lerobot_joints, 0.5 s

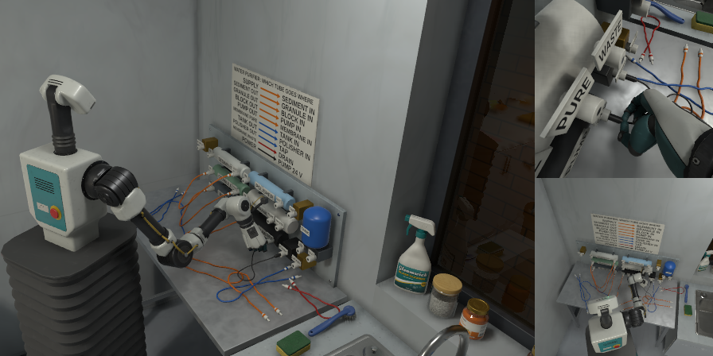R joints 21 18 84 -5 -93 125, 512 -424 872, 53 14 -84, -43 -81 -41, 0, tips 16 40 106, 19 52 108, 7 45 63, -10 43 56, -22 42 51. Torso joints 397. Base. Camera -927 -1170 1970, 80 41 -44, 47 -88 5
{"j1.pos": 20.9, "j2.pos": 17.5, "j3.pos": 84.1, "j4.pos": -4.7, "j5.pos": -93.3, "j6.pos": 125.1, "grip.pos": 0, "thumb_x.pos": 15.7, "thumb_y.pos": 39.7, "thumb_z.pos": 106.3, "index_x.pos": 19.0, "index_y.pos": 52.2, "index_z.pos": 108.3, "middle_x.pos": 6.8, "middle_y.pos": 44.6, "middle_z.pos": 62.8, "ring_x.pos": -10.5, "ring_y.pos": 43.0, "ring_z.pos": 55.6, "little_x.pos": -22.1, "little_y.pos": 41.9, "little_z.pos": 50.8, "t1.pos": 396.9, "forward.pos": 0.0, "left.pos": 0.0, "turn_left.pos": 0.0}

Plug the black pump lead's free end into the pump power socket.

{"j1.pos": 21.3, "j2.pos": 17.7, "j3.pos": 83.8, "j4.pos": -4.8, "j5.pos": -93.0, "j6.pos": 125.0, "grip.pos": 7, "thumb_x.pos": 17.6, "thumb_y.pos": 30.9, "thumb_z.pos": 107.9, "index_x.pos": 17.0, "index_y.pos": 62.7, "index_z.pos": 108.3, "middle_x.pos": 5.8, "middle_y.pos": 43.1, "middle_z.pos": 71.2, "ring_x.pos": -10.4, "ring_y.pos": 40.8, "ring_z.pos": 64.9, "little_x.pos": -21.4, "little_y.pos": 38.9, "little_z.pos": 58.6, "t1.pos": 396.9, "forward.pos": 0.2, "left.pos": -0.1, "turn_left.pos": 0.0}
